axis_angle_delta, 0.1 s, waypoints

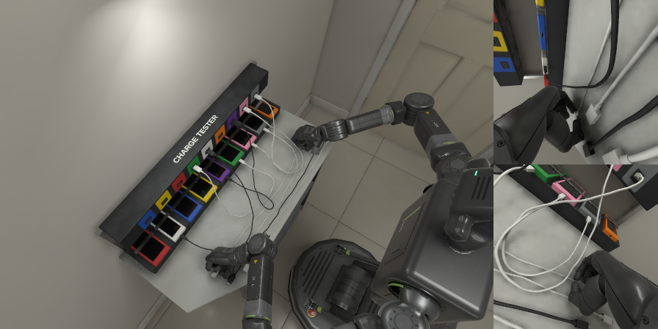R 493 -258 -4, 0 0 -100, 100 -5 0, 0, tips 18 37 107, 19 54 108, 6 43 74, -10 40 66, -22 39 60. L 487 344 2, -2 71 -71, -100 -3 -1, 5, tips 17 -32 106, 18 -61 108, 7 -44 74, -10 -40 66, -21 -39 60. Base. Camera 307 402 1049, 27 -39 -88, -83 -56 -1

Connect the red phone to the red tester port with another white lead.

right position: 0.0 0.0 0.4; rotation: -0.11 0.29 0.95 0.7; thumb: 0.1 1.0 -0.6; index: 0.1 -0.9 -0.6; middle: 0.0 0.0 -0.2; ring: 0.0 0.0 -0.3; little: 0.1 0.0 -0.3
left position: -0.1 0.2 0.6; rotation: 0.13 0.69 0.71 0.6; gripper: 0.0; thumb: 0.2 -0.8 -0.4; index: 0.1 1.0 -0.5; middle: 0.0 0.0 -0.3; ring: 0.0 0.0 -0.3; little: 0.1 0.0 -0.3
base: 0.0 0.0 0.0
